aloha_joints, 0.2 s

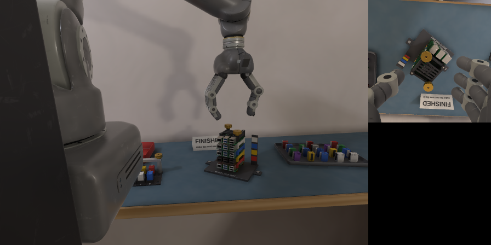R joints -17 41 -76 113 24 75 166, 424 -312 202, 0 0 -100, -8 100 0, 84, tips 0 -55 176, 30 52 178, 0 52 178, -30 52 178. Torso joints 758. Base. Camera -194 -197 310, 97 5 -23, 5 -100 -4
[-0.297, 0.723, -1.323, 1.966, 0.425, 1.316, 2.894, 0.55, 0.000, -0.055, 0.176, 0.030, 0.052, 0.178, 0.000, 0.052, 0.178, -0.030, 0.052, 0.178, 0.758, 0.000, 0.000, 0.000]

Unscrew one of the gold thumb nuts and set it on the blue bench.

[-0.283, 0.770, -1.342, 1.993, 0.484, 1.316, 2.821, 0.40, 0.000, -0.043, 0.176, 0.030, 0.041, 0.178, 0.000, 0.041, 0.178, -0.030, 0.041, 0.178, 0.759, 0.000, 0.000, 0.000]
